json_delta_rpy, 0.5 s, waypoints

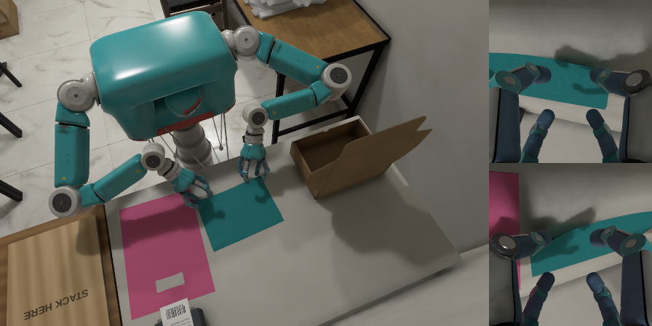R 402 -36 39, 52 43 -74, 41 64 65, 54, tips 0 -33 123, 34 0 123, 0 34 123, -34 0 123. L 402 144 44, 54 -28 -79, -46 69 -56, 54, tips 0 34 123, 34 0 123, 0 -34 123, -33 0 123. Base. Camera 811 -25 944, -46 16 -88, 39 92 -3

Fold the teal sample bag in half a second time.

{"right": {"position": {"x": 0.6, "y": 1.8, "z": 45.3}, "rotation": {"roll": 0.3, "pitch": 23.3, "yaw": -1.5}, "grip": 0.42, "thumb": {"thumb_x": 0.0, "thumb_y": 0.1, "thumb_z": -0.1}, "index": {"index_x": 0.4, "index_y": 0.0, "index_z": -0.1}, "middle": {"middle_x": 0.0, "middle_y": 0.2, "middle_z": -0.1}, "ring": {"ring_x": -0.5, "ring_y": 0.0, "ring_z": -0.1}}, "left": {"position": {"x": 3.4, "y": -0.6, "z": 43.1}, "rotation": {"roll": 1.4, "pitch": 22.2, "yaw": -1.1}, "thumb": {"thumb_x": 0.0, "thumb_y": -0.4, "thumb_z": 0.3}, "index": {"index_x": 0.2, "index_y": 0.0, "index_z": -0.1}, "middle": {"middle_x": 0.0, "middle_y": 0.3, "middle_z": 0.6}, "ring": {"ring_x": -0.2, "ring_y": 0.0, "ring_z": -0.1}}}
